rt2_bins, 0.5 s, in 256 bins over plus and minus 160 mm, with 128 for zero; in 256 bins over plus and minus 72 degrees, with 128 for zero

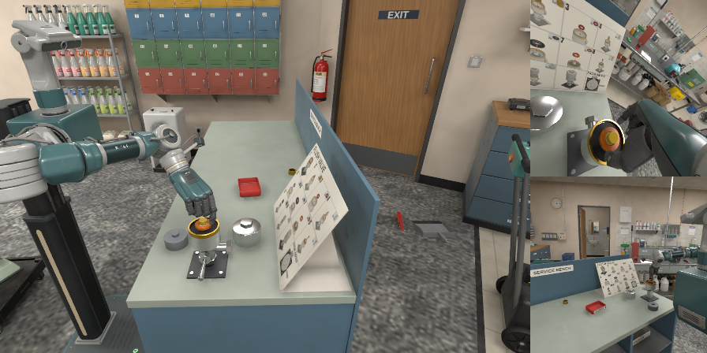R 526 -237 180, 1 0 -100, 77 -63 1, 34, tips 15 13 124, 15 81 126, 6 44 74, -10 40 66, -22 39 60. Base. Camera 701 -906 648, -1 89 -46, 100 0 -1

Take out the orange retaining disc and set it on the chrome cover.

0 127 128 114 128 128 128 163 128 128 128 128 128 128 128 128 128 128 128 128 128 128 128 128 128 128
